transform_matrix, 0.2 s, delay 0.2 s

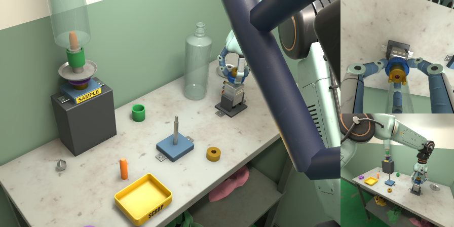R 411 -403 122, 0 0 -100, 44 90 0, 44, tips 0 -30 146, 25 15 146, -26 15 146. Base. Camera 31 428 705, 46 -62 -64, -79 -61 3
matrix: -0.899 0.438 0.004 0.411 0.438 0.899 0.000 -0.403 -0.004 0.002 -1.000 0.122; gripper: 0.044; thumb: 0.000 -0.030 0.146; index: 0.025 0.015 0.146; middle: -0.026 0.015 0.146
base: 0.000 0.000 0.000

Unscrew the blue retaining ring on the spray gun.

matrix: -0.934 -0.358 0.002 0.410 -0.358 0.934 0.005 -0.403 -0.004 0.004 -1.000 0.123; gripper: 0.029; thumb: 0.000 -0.016 0.141; index: 0.010 0.003 0.139; middle: -0.009 0.006 0.139
